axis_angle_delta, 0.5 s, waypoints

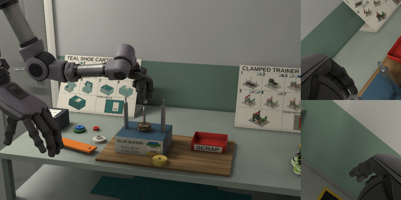R 487 -386 390, 0 0 -100, 100 0 0, 96, tips 15 -12 123, 26 105 124, 5 106 125, -16 106 122, -40 102 103. L 511 412 221, 0 0 -100, -34 -94 0, 18, tips 16 -31 124, 22 -63 124, 5 -65 125, -12 -43 56, -28 -40 51. Base. Camera 928 -1095 763, -24 91 -33, 97 25 0

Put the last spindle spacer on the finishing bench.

right position: 0.0 0.0 0.0
left position: -5.0 3.0 4.6; rotation: 0.07 -0.62 -0.79 0.7; gripper: 0.3; thumb: 0.0 -1.1 -0.3; index: 0.0 0.4 -0.1; middle: 0.0 0.7 -0.3; ring: 0.0 0.1 0.0; little: 0.0 0.0 0.0
base: 0.0 0.0 0.0
